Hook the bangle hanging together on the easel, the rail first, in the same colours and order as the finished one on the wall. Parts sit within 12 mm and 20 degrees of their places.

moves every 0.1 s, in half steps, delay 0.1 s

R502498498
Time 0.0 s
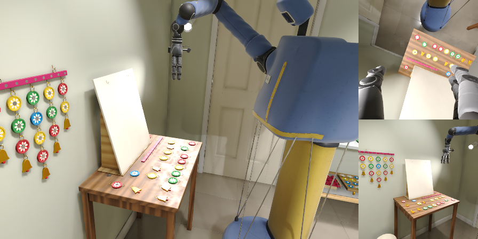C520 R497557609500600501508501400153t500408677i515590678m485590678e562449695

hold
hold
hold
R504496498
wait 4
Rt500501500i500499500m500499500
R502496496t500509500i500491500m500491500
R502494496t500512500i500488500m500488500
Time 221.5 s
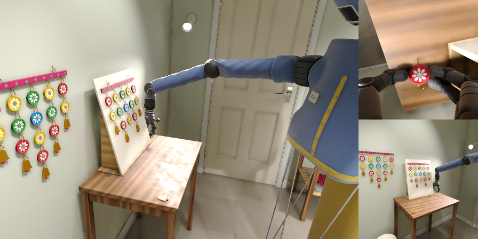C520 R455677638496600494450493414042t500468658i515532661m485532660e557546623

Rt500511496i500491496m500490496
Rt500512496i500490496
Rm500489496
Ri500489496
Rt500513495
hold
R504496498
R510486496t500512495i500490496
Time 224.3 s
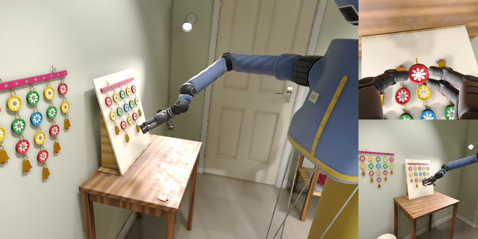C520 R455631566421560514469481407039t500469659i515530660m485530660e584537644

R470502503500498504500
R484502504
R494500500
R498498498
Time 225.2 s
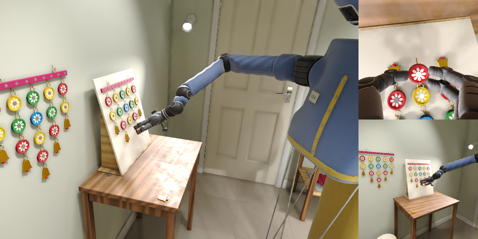C520 R449632566420558513470480406039t500469659i515530660m485530660e580539642

R486502498506508502500
R484500500
R488500502502502502500
R492500500
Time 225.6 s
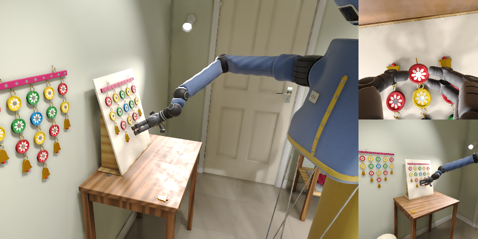C520 R446634567420557519466483407039t500469659i515530660m485530660e576540639

R494502500502500504500
R494502498502500506500
R496504498504500512500
R496506498504500520500e498506498
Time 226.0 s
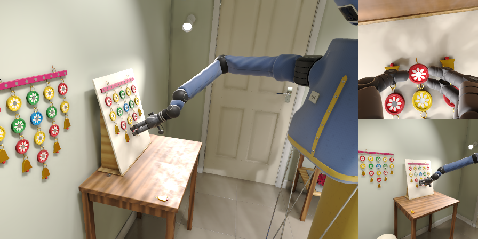C520 R444635567419555520467484407039t500469659i515530660m485530660e575541638

R498508500504500524500
R498506500506500524500
R500506500506500520500
R502506500504500516500
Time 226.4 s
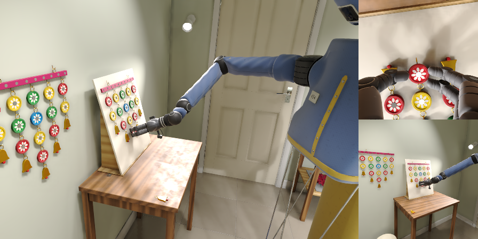C520 R442637567412542522469483407039t500469659i515530660m485530660e573542637

R502502500502500510500
hold
hold
R502496498500500502500
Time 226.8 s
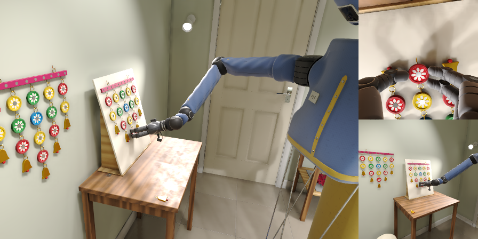C520 R442638568409535523470482406039t500469659i515530660m485530660e571543635

hold
hold
R504498498t500507497i500495498m500495498
Rt500502499i500498499m500498499
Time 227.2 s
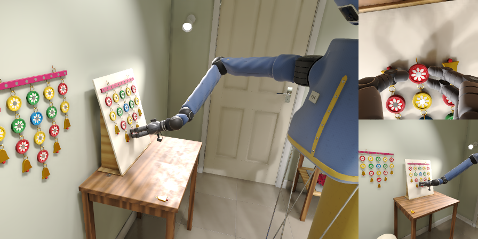C520 R442638568409535523470482406039t500469659i515530660m485530660e571543635

Rt500499500i500501500m500501500
R506496498t500498500i500502500m500502500
R516494496t500496500i500504500m500504500
R528490491t500501500i500500501m500499500
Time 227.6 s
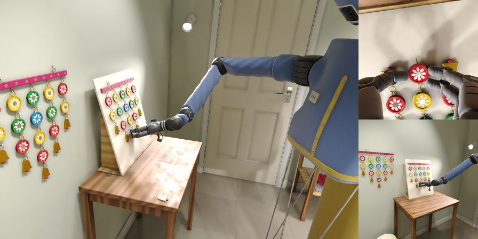C520 R443638568409535523470482406040t500468659i515531660m485530660e571543635

R542484483500500498500t500505499i500497499m500497499
R554482475500500496500t500504500i500497500m500497500
R555484465502498490500t500504499i500498499m500498499
R551488457504496484500t500506497i500495498m500495498
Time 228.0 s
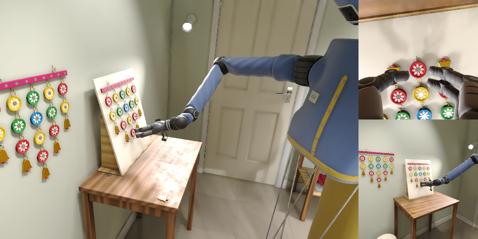C520 R451636565410536522470482406037t500470658i515530660m485530660e574543637

R545488455504496482500t500500499i500499500m500499500
R543490455502498482500t500502499i500497499m500497499
R537492457502496482500t500497502i500501501m500501501
R531494457502496482500m500501501
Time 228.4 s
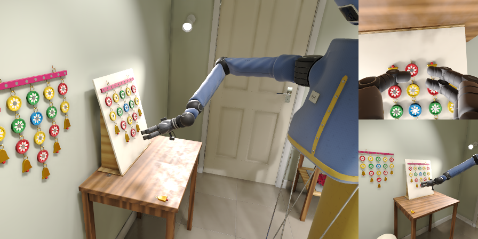C520 R460634555414546521470488405032t500473657i515528659m485527659e577545639

R527496457502496482500i500501501
R527496457504498480500
R527496457504498480500e447510459
R531498445504496476500e425482443
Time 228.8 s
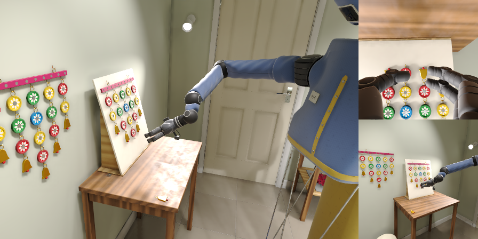C520 R466634547419556519473493404035t500471658i515528660m485528660e573549636

R533498435503496472500e411466432
R535498429505496470500e413472426
R538502415505492464500e416480418
R546508393503488456500e414480408
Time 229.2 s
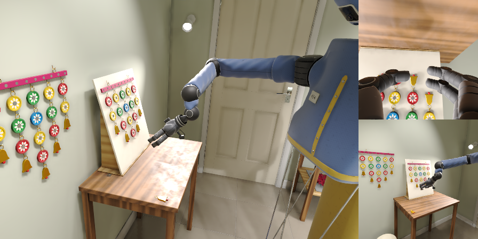C520 R474634532431571516477500403035t500471658i515528660m485528660e553544619

R546514379503486450500e412476396
R544520375503484450500e414444390
R540528375501484450500
R538534375497482450500
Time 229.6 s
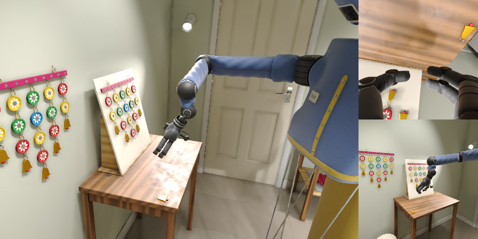C520 R482638510453588511488506401035t500471658i515528660m485528660e539537602

R534546381495482452500
R528556389493480454500
R522564404493482460500e452440397
R517566426493486470500e456394401
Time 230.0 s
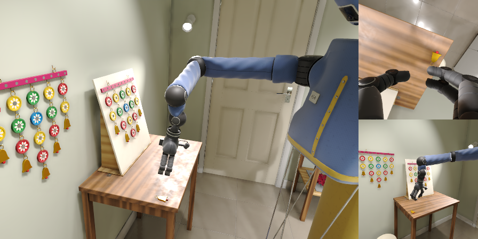C520 R490648485485599504504505400035t500471658i515528660m485528660e528542582

R509560448494490480500e471444429
R507554472
R504538490
R502526496
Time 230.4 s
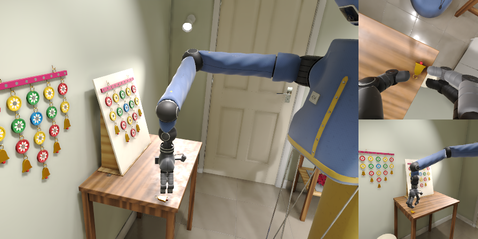C520 R492662473500600501511501401035t500471658i515528660m485528660e521531566

R502514496
R504506496500500500500
hold
R502498498
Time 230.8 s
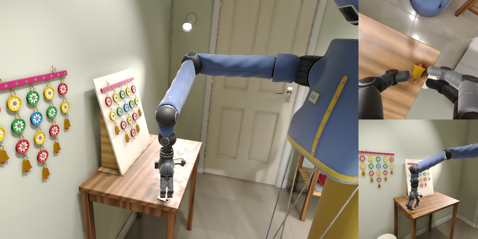C520 R492666473500600500511500401035t500471658i515528660m485528660e521534566

hold
hold
hold
R500506498
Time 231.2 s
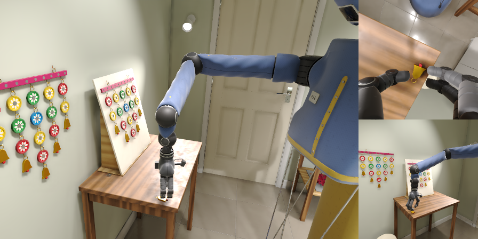C520 R492666473500600500511500401035t500471658i515528660m485528660e521535566

R500518498
R500530498
R500534498
R500530498
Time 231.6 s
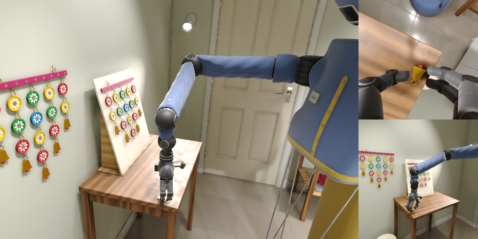C520 R492670473500600500511500401035t500471658i515528660m485528660e521537565

R502524498e500514496
R502514500
R502508500
hold
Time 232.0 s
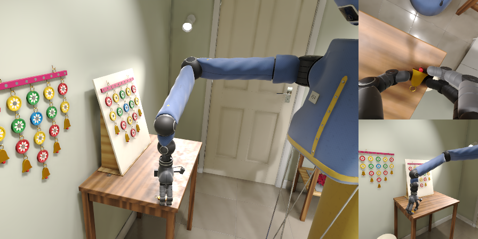C520 R492676473500600500511500401035t500471658i515528660m485528660e521540563

hold
Rt500505500i500496500m500496500
Rt500511500i500489500m500489500
Rt500504499i500498499m500498499
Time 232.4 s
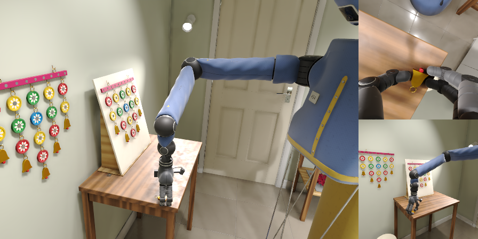C520 R492677473500600500511500401031t500473658i515526660m485526660e521541563

Rt500497500i500498500m500501500
Rt500498499i500499500m500498499
Rt500504498i500494499m500493498
Rt500510495i500491496m500489496
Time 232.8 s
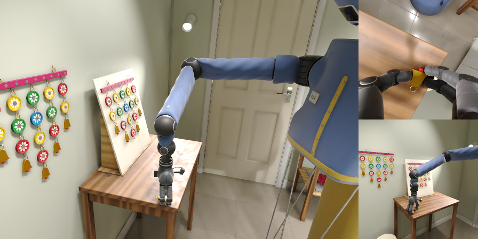C520 R492677473500600500511500401026t500474658i515522660m485524660e521541564

Rt500511495i500491496m500490496
Rt500509496i500494498
Rm500490496
hold
Rt500510496i500494498m500488495
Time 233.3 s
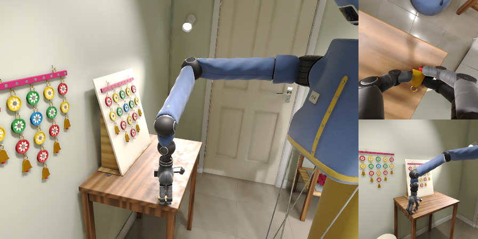C520 R492676473500600500511500401021t500477658i515517658m485522660e521541564

Rt500512494i500493497m500487494
R502498500i500492497
R502488502t500514494i500491497m500485493
R500474506t500512495m500486494
R496458520502500504500t500509496i500494498m500488495
R493450540502500508500
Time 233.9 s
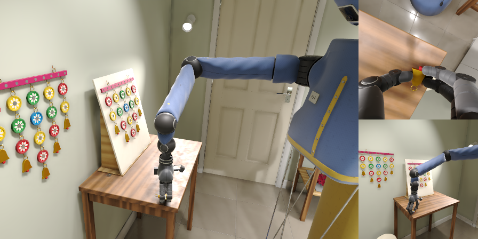C520 R492673474500600500511500401020t500477658i515517659m485522661e521539565

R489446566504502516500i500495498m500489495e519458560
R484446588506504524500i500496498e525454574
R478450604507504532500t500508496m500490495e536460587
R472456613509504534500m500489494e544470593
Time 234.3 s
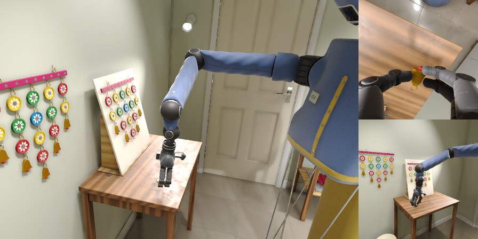C520 R488662490486599503509505401020t500477658i515517659m485522661e525530577

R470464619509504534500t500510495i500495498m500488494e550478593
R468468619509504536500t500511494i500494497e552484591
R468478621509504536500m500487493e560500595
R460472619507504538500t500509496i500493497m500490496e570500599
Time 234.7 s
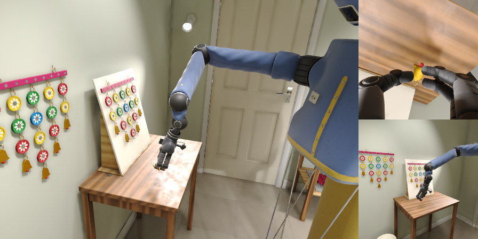C520 R481655516461592510504512401009t500483655i515514658m485515658e535525597

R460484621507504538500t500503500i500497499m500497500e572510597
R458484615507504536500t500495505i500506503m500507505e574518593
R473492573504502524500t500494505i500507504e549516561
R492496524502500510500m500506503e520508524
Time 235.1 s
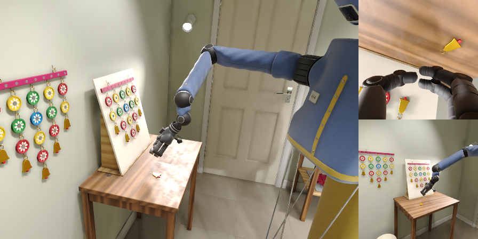C520 R472651541440579515497517402005t500485656i515513658m485513658e550525617

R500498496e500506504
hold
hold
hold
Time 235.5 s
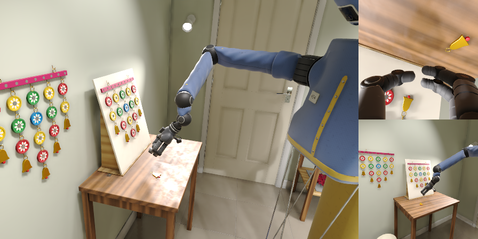C520 R471651542439577516497518402013t500482659i515517660m485517660e552526619

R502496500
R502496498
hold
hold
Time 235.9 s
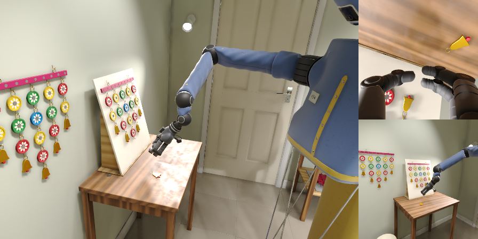C520 R471651542439577515497518402013t500482659i515517660m485517660e553526620

hold
R508492496498502496500t500495500i500505500m500505500
R514486492496504492500t500488501i500511500m500511500
R526480482490508484500
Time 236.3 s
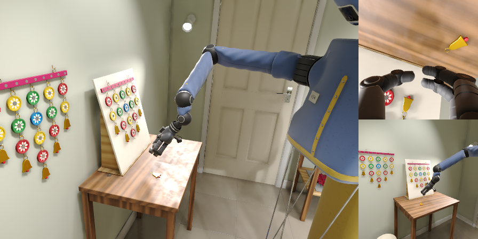C520 R472650542441579515496516401022t500477659i515521660m485521660e553525619

R535482467486512476500t500493500i500507500
R543496447483518466500
R545514427481522458500e457494449
R535536417481524454500
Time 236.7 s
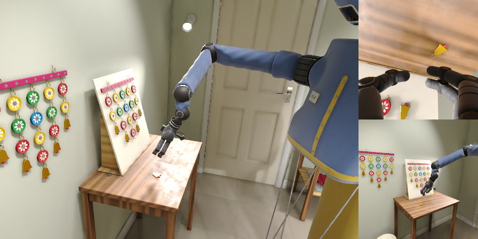C520 R480650533457590510489506401035t500470659i515528660m485527660e550523616

R521550422481524454500
R505554440485522458500
R491546462489520466500
R488534478492514476500
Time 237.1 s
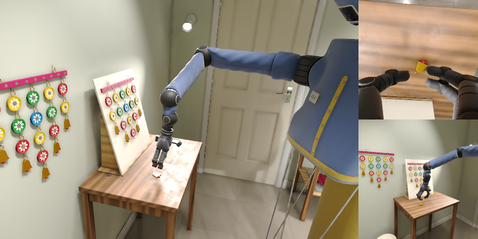C520 R483661519488599504473500404036t500470659i515528660m485528660e539528603

R488520490494508484500
R492510498496506490500e490510486
R494504498
R496500498500502498500
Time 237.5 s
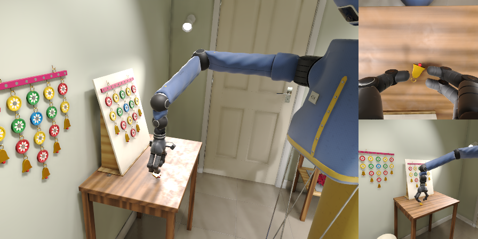C520 R481666518499600500467500406036t500470659i515528660m485528660e536532598

hold
hold
R502498500
hold
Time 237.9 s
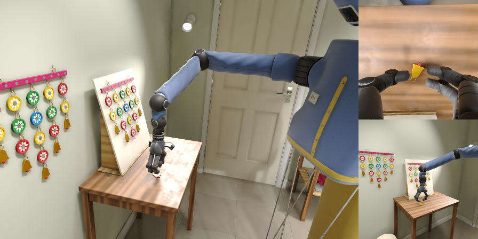C520 R480666517500600500466500406036t500470659i515528660m485528660e535532597

hold
R502506500
R504518500
R504530500
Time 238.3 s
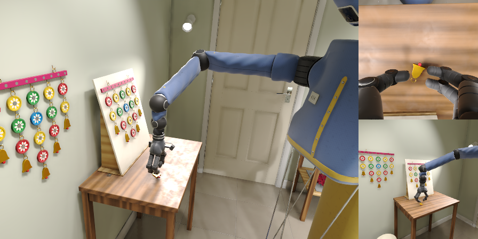C520 R480667518500600500466500406036t500470659i515528660m485528660e535532597

R502534500
R502532500
R502524498
R502514498
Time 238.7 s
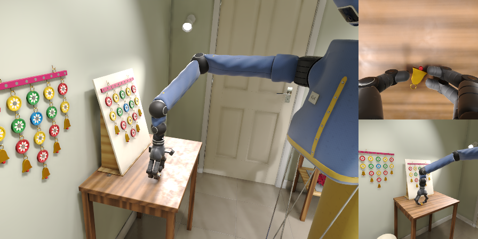C520 R481675518500600500466500406036t500470659i515528660m485528660e535537596

R504506500
R502502500
hold
hold
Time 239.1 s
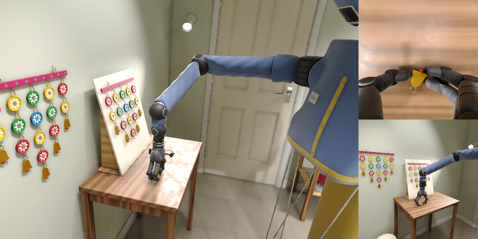C520 R481677518500600500466500406036t500470659i515528660m485528660e535539595

Rt500506500i500496500m500496500
Rt500507500i500489500m500489500
hold
Rt500503500i500495500m500495500
Rt500501499i500499499m500498499
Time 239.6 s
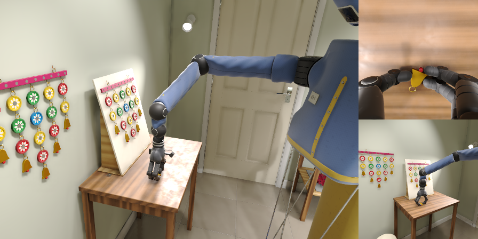C520 R481677518500600500466500406024t500475659i515520660m485522661e535539595

Rt500506496i500496497m500494496
Rt500511493i500492495m500489494
Rt500512493i500491495m500488493
Rt500514493i500490496m500485493
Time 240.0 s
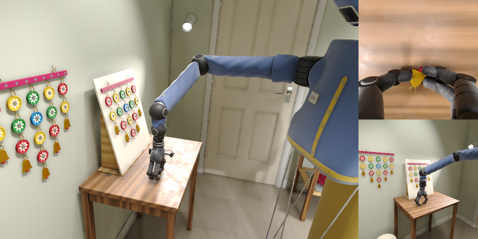C520 R481677518500600500466500406021t500476658i515517658m485522660e535539595

Rt500510496i500493498m500488495
Rt500509496i500494498m500489495
Rt500510496i500493498m500488495
Rt500509496i500494498m500489495
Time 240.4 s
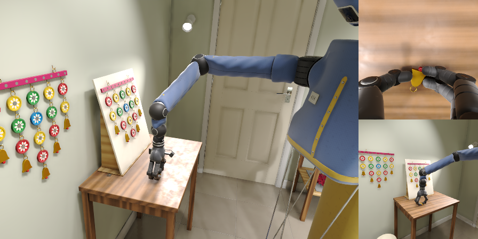C520 R481677518500600500466500406021t500476658i515517659m485521661e535539595

R502496498
R502486500t500510495m500488494
R502474504m500489495e502482504
R500460512502498506500t500508496i500495498m500490495
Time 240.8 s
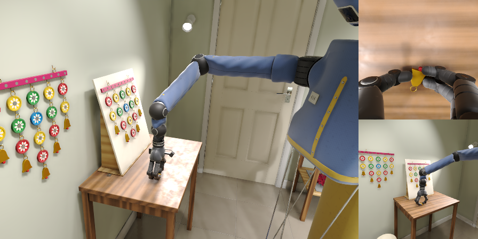C520 R481676518500600500466500406020t500476658i515516659m485521661e535538596

R498452520504494514500
R495446536506490524500
R489442554511486532500
R481444572515482542500
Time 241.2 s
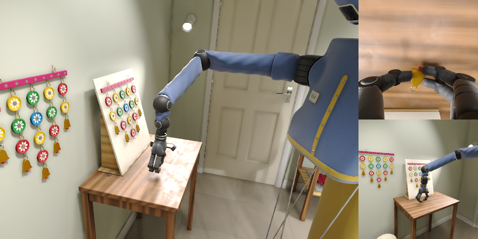C520 R479667523490599502470499405020t500476658i515516659m485521661e539531602

R476448584517480550500e560476579
R468454589521480552500t500509496i500494497m500489494e563486575
R464464589523480552500t500511495i500493497m500488494e565504575
R458474587523482550500e569514571
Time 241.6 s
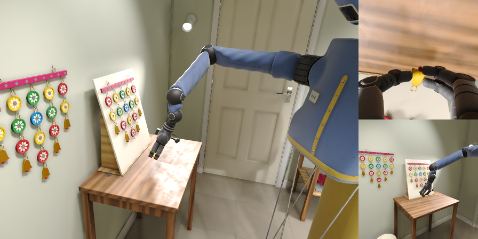C520 R473656541457590511484504401020t500476658i515516659m485521661e551526617

R454480583523484548500t500512494i500491496m500486493e567524569
R453490567521486540500e563542559
R455496553519490532500i500492496e551548543
R461498535512494522500e537546527
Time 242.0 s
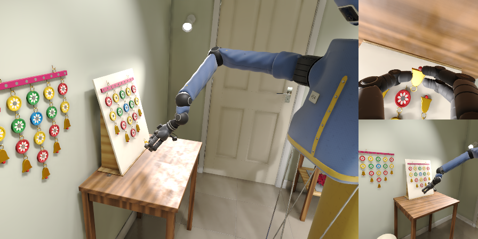C520 R463651558430569517492517402020t500476658i515516659m485521661e564530630

R468500519506496514500e524538518
R478502508502498508500
R486500502t500511495
Rt500510496i500493497m500488494
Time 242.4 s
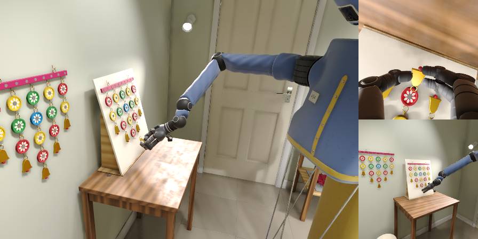C520 R456652565423561520493523403020t500476658i515516659m485521661e569537634

R498498498t500508497i500495498m500489495
hold
R500498498
hold
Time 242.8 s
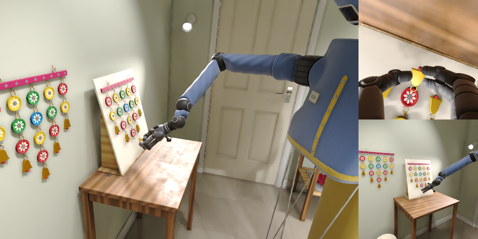C520 R454652565423560520493523403020t500476659i515516660m485521661e569537634

hold
R496500498496500502500
R490502500492498502500
R488502502492498500500
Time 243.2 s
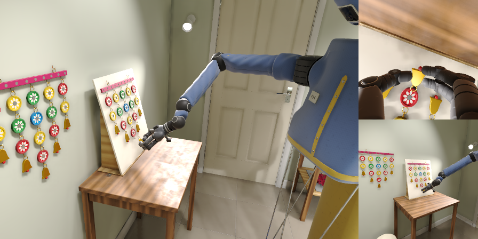C520 R453653565422560518493521402020t500476659i515516660m485521661e569537635

R486500500
R488500500498500500500
R490502500
R494502500500500504500
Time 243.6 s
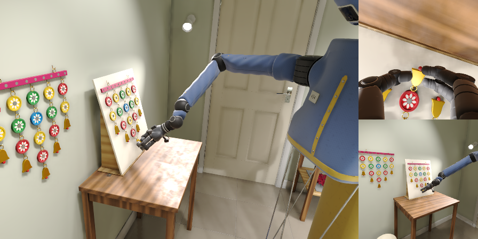C520 R451654565422561516494518402020t500476659i515516660m485521661e569538634

R496502500502500510500
R496504500504500516500e502524500
R494506498504500520500m500489494e506542500
R496510498504500522500m500488494e504546498
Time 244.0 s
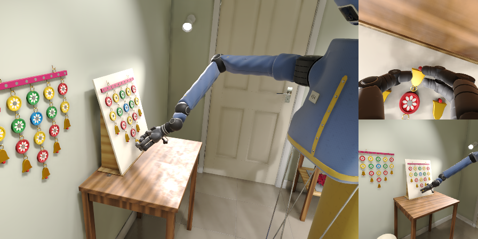C520 R449655566419556517492519402020t500476659i515516660m485521661e569540634

R498508500504500522500t500510496i500494497m500487493e500546494
R500506500504498520500e498542492
R500504500504500516500
R502502500502500510500e492522490
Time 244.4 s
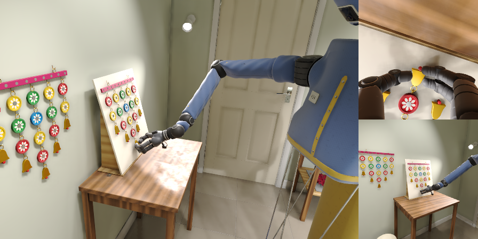C520 R448657566412544519490521403020t500476659i515516660m485521661e570549633

hold
Rt500507497i500496498m500489494
R502496498
Rt500505498i500497499m500492496
